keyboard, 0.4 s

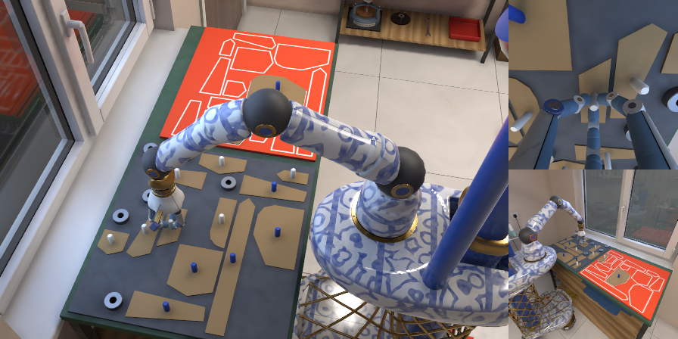R -221 1193 771, 0 100 0, -76 0 65, 12, tips 0 -13 147, 13 8 147, -12 7 147. Base. Camera 1233, 0 78 62, 100 0 0

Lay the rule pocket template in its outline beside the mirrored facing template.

> r21 w1 x12 thumb 0 11 -8 index -17 -10 -12 middle 17 -9 -13
